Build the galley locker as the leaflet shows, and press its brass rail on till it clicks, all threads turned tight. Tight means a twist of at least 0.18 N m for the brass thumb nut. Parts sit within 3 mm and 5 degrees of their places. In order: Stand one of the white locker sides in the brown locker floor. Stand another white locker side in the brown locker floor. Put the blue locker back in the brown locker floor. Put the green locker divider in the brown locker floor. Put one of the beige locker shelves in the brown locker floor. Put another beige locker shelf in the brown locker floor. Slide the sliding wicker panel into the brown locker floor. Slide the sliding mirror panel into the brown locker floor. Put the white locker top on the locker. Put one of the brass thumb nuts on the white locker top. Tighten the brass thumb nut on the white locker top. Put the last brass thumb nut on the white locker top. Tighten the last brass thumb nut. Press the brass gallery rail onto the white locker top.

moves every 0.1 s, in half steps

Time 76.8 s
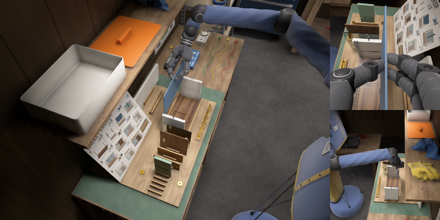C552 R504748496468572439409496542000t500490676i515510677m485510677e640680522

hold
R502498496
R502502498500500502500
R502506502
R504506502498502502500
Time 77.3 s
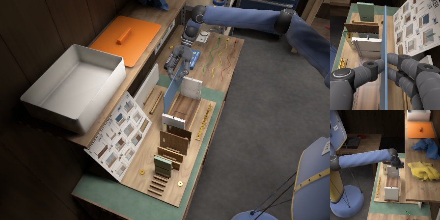C552 R504749496468572439409495542000t500490676i515510677m485510677e640681522

R504508500
R504508500498500500500
R502508498
R500508498
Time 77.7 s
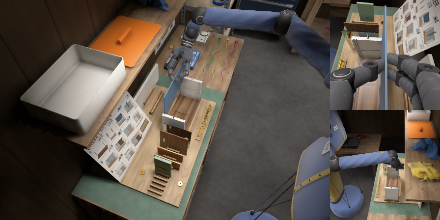C552 R505752497467571438410496543000t500490676i515510677m485510677e640682522

R502508496500500502500
R502508496
R502508498
R500508496
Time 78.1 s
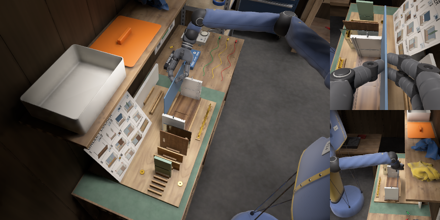C552 R505754497467571437410495542000t500490676i515510677m485510677e641683522

R500508496
R502508496
R502508498
R502508498
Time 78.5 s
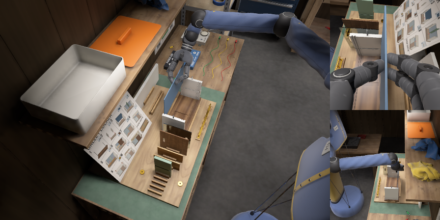C552 R505757497467571437410495542000t500490676i515510677m485510677e641685522

R500508496
R500508496
R502506496
R502506498
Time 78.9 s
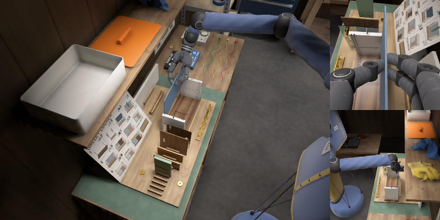C552 R505759497467571437410495542000t500490676i515510677m485510677e640686522

R502508498
R502508496
R502508496
R502508496
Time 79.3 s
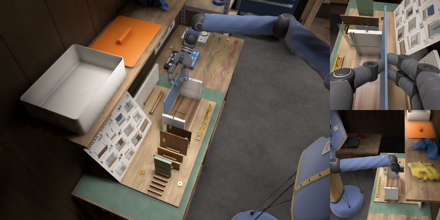C552 R505761497467571437410495543000t500490676i515510677m485510677e640687522

R502510496
R500508496
R500508496
R500506496e492500498
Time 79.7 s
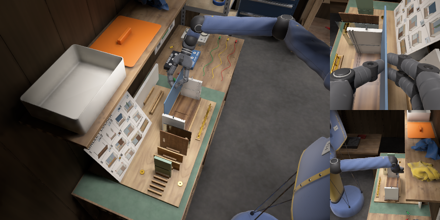C552 R505764497467571437410495543000t500490676i515510677m485510677e640688522

R502506498e490500499
R502506498e490500499
R502510496
R502508496
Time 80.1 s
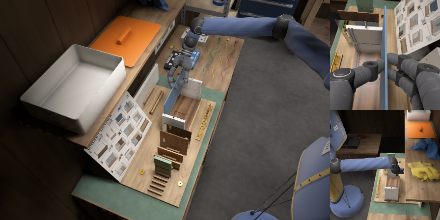C552 R505767497467571437410495542000t500490676i515510678m485510677e640688522

R502508496
R502508498
R500508496
R500506496
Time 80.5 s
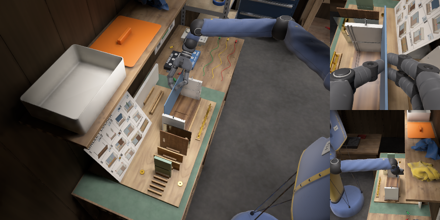C552 R505769497467571437410495542000t500490676i515510678m485510677e640689522

R500508496
R502508496
R502508496
R502508496
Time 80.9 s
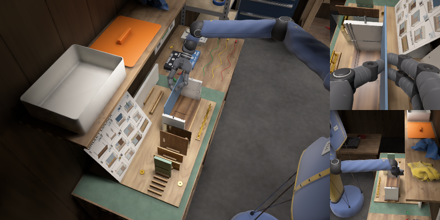C552 R505771497467571437410495542000t500490676i515510678m485510677e640690521

R502508496
R500508496
R500508498
R502508498
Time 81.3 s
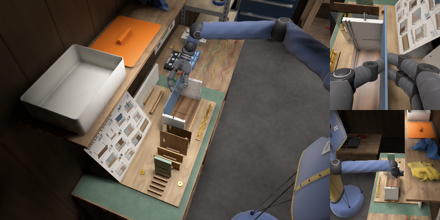C552 R505774497467571437410495542000t500490676i515510678m485510677e639691521

R502508496
R500508496
R500508496
R502508496
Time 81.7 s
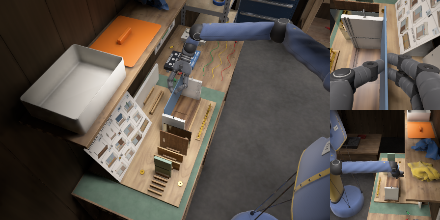C552 R505777497467571437410495543000t500490676i515510678m485510677e639692521

R502508496
R502508498
R500508498
R500508496
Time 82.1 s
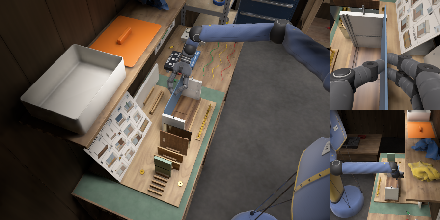C552 R505779497467571437410495542000t500490676i515510678m485510677e639694521

R500506496
R502506496
R502508496
R502508496
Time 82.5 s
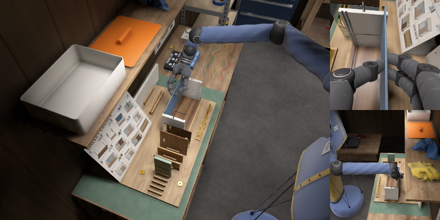C552 R505782497467571437410495542000t500490676i515510678m485510677e638695520

R500508498
R500508498
R502508496
R502506498
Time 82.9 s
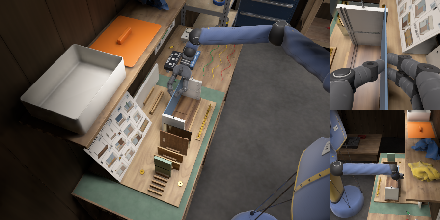C552 R505784497467571437410495542000t500490676i515510678m485510677e638696520

R502508498
R502506496
R502504496
R502500498
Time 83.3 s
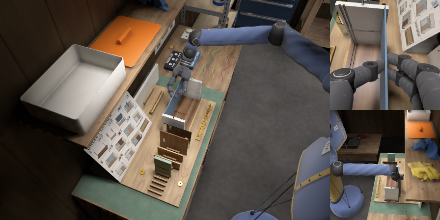C552 R505786497467571437410495543000t500490676i515510678m485510677e638697520

R502500498
hold
R500498496
R500498496
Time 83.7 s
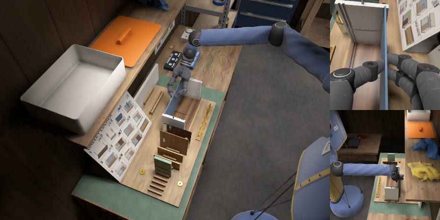C552 R505786497467571437410495543000t500490676i515510678m485510677e637697520

R502500496
R502500496
hold
R500500498
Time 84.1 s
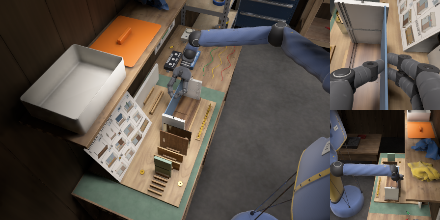C552 R505787497467571437410495543000t500490676i515510678m485510677e637697520

hold
hold
R502496496
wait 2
R500496496t500519491i500483492m500483492
Rt500507497i500493497m500493497
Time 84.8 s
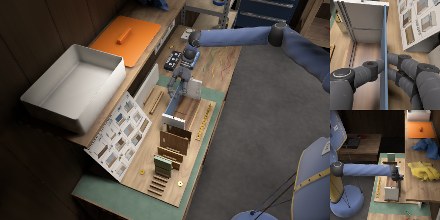C552 R505788497467571437410495543000t500489676i515510678m485510678e637698520

Rt500499500i500501500m500501500
Rt500498500i500502500m500502500
Rt500497500i500503500m500503500
Rt500497500i500504500m500504500
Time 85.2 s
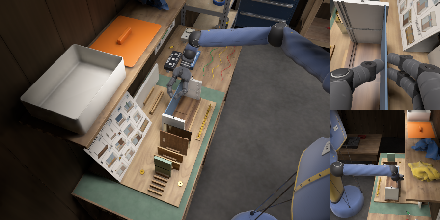C552 R505788497467571437410495543004t500486676i515513678m485513678e637698520

Rt500492500i500508500m500508500
hold
hold
hold
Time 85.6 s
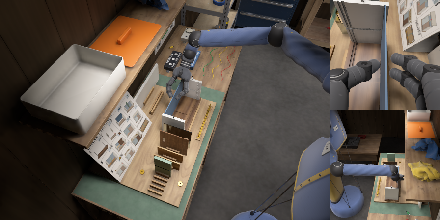C552 R505788497467571437410495543019t500479676i515520678m485520678e637698520

hold
hold
R502474500t500498500i500502500m500502500
R504450504502498500500e494474504
R506426506504496500500e496458506
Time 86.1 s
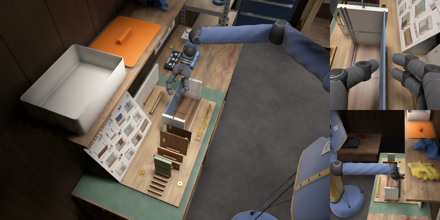C552 R505782498467571438409495542022t500477676i515522678m485522678e638695520

R508418504506494502500e496458508
R504420492510490503500e492458504
R503436478512486505500
R498456458518482505500
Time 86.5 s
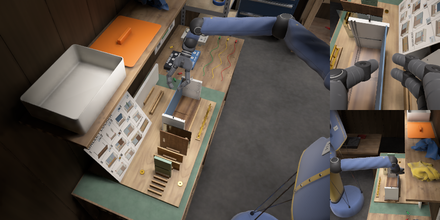C552 R506767496470575441407489534023t500477676i515522678m485522678e639687522

R497476442522480507500
R494486426524476507500
R496494420524474509500
R494494416526474509500e470480494
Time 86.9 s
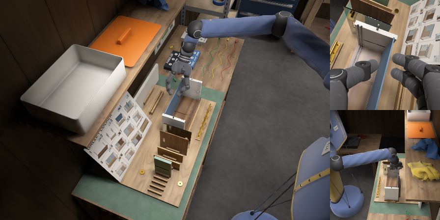C552 R504766482474582450403479515023t500477676i515522678m485522678e636683521

R496494418526476509500
R494492418526474509500
R496494418526474509500
R496494416528474509500
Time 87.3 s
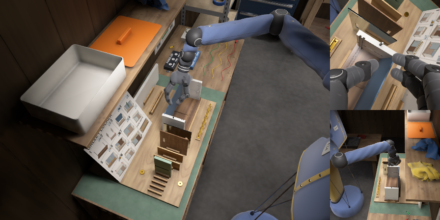C552 R503765466477589461404472492023t500477676i515522678m485522678e630679520

R496496418528474509500
R496494416526474509500e449482485
R496496416526474509500e445480483
R496494416526474509500
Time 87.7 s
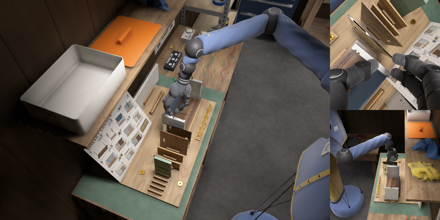C552 R502765449477594475410469469023t500477676i515522678m485522678e620675517

R496494418526474509500
R496496418526474509500
R496496416528474509500
R498496416528476509500
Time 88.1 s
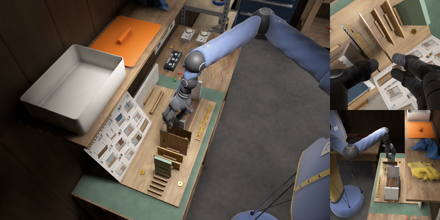C552 R500764433474596488420472447023t500477676i515522678m485522678e607672511

R496496416528476509500e426470458
R496496416526474509500e424444452
R496496416526474509500e425442448
R498496416526474509500e421450440
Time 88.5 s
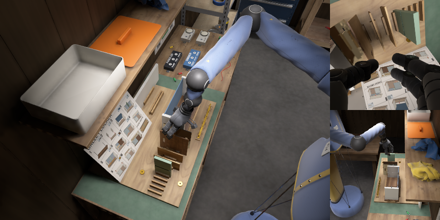C552 R499764416468595501433478429023t500477676i515522678m485522678e590663501

R498496418528474509500e417440430
R498498418528474509500e416442420
R496506420526476509500e418442412
R492520423524476507500e421452408
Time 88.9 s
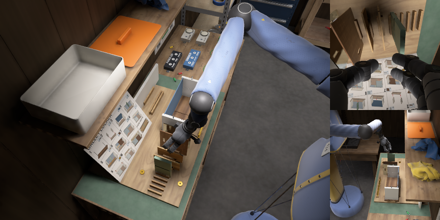C552 R497765400461591512449489415023t500477676i515522678m485522678e572650484

R487534431524478507500e424478412
R485550445520482507500e436518427
R484556459514486507500e451538445
R487548473510490504500
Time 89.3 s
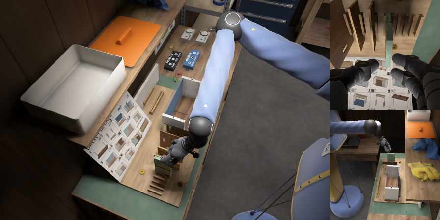C552 R493776390455588518460499408023t500477676i515522678m485522678e558650468

R493536484506494502500
R497516490
hold
hold
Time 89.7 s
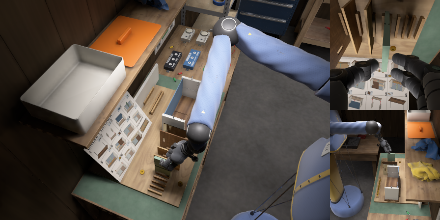C552 R492779389455587519462500408023t500477676i515522678m485522678e555653464

hold
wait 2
R500498498
R498506498
R494518500
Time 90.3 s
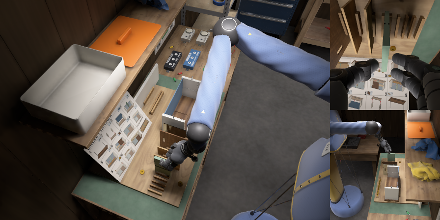C552 R492780389455587519462500408023t500477676i515522678m485522678e555654464

R490528501
R488534503500500502500
R488532503
R494526502
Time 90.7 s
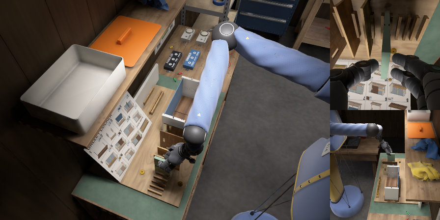C552 R490787390454587519462500408023t500477676i515522678m485522678e554660465

R496514500
R498504498
R500500496
Re502498502
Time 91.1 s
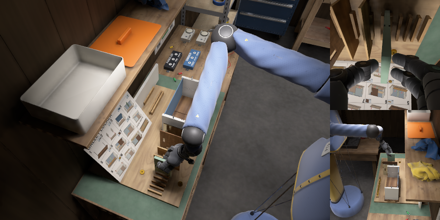C552 R489789390454587519462500408023t500477676i515522678m485522678e554662465

hold
hold
Rt500504500i500495500m500495500
hold
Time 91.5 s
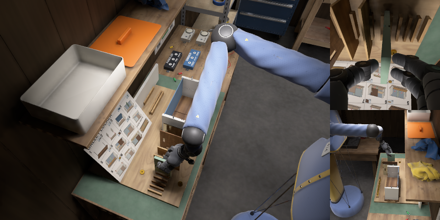C552 R489789390454587519462500408021t500478676i515521678m485521678e554661465

Rt500504500i500495500m500495500
Rt500504500i500495500m500495500
Rt500504500i500495500m500495500
Rt500499500i500495500m500499500
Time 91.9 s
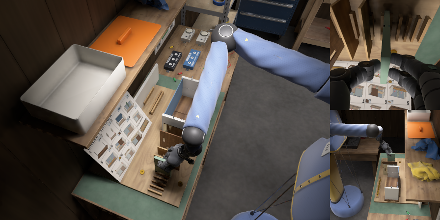C552 R489789390454587519462500408011t500482677i515516678m485516678e554661465

Rt500509496i500493497m500493497
Rt500520491i500486494m500486494
Rt500528486i500481491m500480491
Rt500526487i500481491
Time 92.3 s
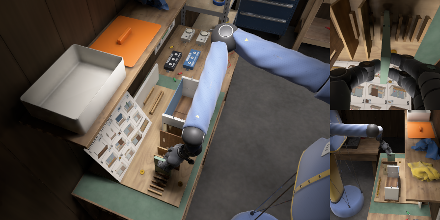C552 R489789390454587519462500407008t500484676i515514678m485514678e554661465

Rt500526487i500480490m500480491
hold
Ri500480491
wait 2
R502474496
R502450496
R500422498
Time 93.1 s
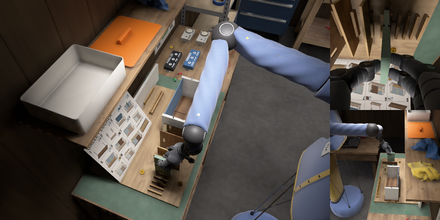C552 R489785390454587519462499408008t500484676i515514678m485514678e555658465

R502408498e516438509
R502394496e518426505
R502390496e522426507
R502390496e526428509
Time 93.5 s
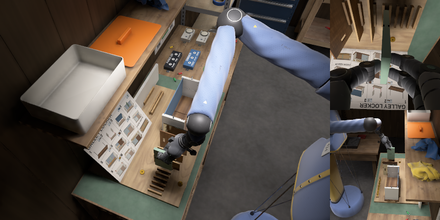C552 R489764390453587518462499407008t500484676i515514678m485514678e558643466

R502388502e531426514
R505390514e541432524
R510398531e550442537
R517410553500500500500e565454555
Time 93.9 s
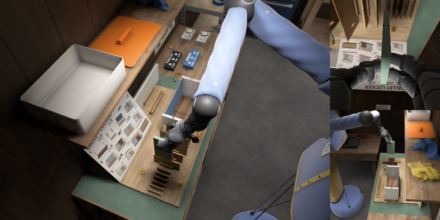C552 R490742394454587519462499407008t500484676i515514678m485514678e567628470

R524426571e579460568
R530448588500498500500e591448565
R533468594e595460569
R533480598e594492577
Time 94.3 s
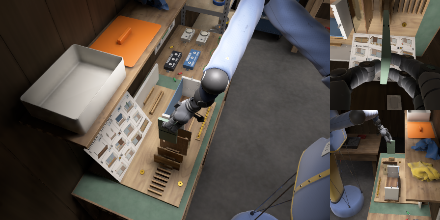C552 R496731412453586518463499407008t500484676i515514678m485514678e585618483

R535492598e596520587
R533496600498500500500e598528581
R533496602e602528577
R535496602e606534575
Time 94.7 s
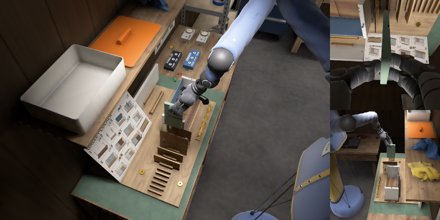C552 R503730433453587517463498407008t500484676i515514678m485514678e605622499

R537496598e605534567
R535496600500500500500e607534561
R533496600e609550562
R533496600
